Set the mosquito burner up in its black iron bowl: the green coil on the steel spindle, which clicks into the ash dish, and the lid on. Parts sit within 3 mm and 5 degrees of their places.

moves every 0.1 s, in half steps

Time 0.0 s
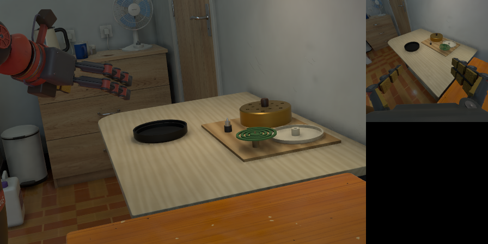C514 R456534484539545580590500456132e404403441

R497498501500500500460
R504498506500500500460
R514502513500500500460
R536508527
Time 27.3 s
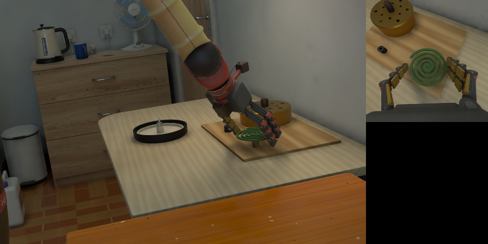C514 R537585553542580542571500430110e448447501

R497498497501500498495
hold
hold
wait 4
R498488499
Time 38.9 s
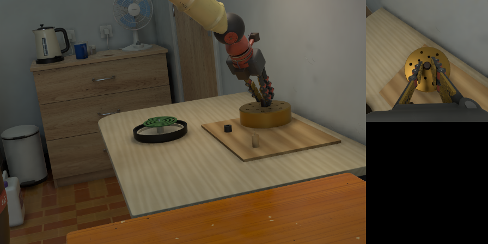C514 R551574608534579551583499445023e452463525

hold
hold
R495482496
R493466495
R484434497
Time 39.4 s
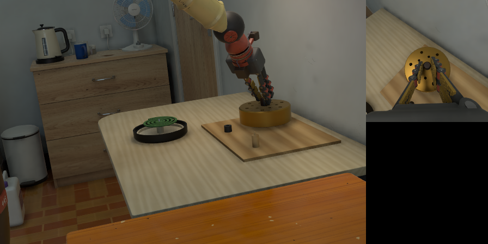C514 R551572608534579551583499445023e452460525

R469412497502496501500
R443404496502492501500
R417416494500490500500
R395440495500490500500
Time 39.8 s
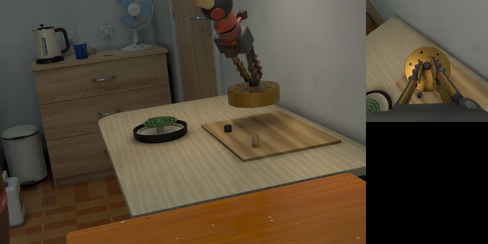C514 R541556608533578553585500448023e445443523

R383462497499488502500
R377482496499486502500
R375490495499486502500
R373496494499488502500
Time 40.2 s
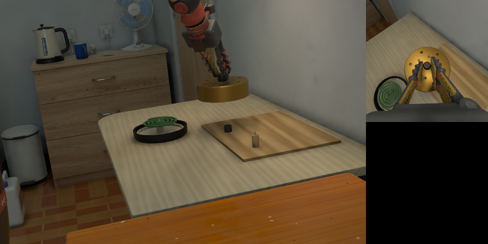C514 R518551607529579555589499455023e434428522

R373496494499488502500
R373498494500488500500
R376500493502486501500
R378506494501488503500
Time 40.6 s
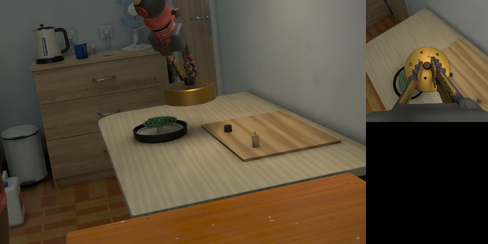C514 R494552607524579557592499462023e423420521

R385514493499490502500
R404526495499492502500
R427532496
R456530496
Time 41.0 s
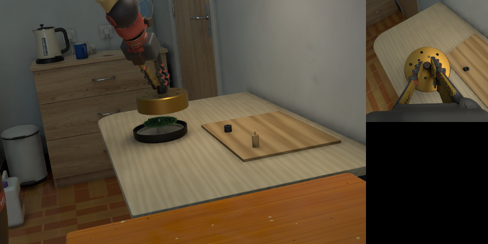C514 R475557606521579558594500467023e415419521

R476524496
R490512498
R496504498
R497500497
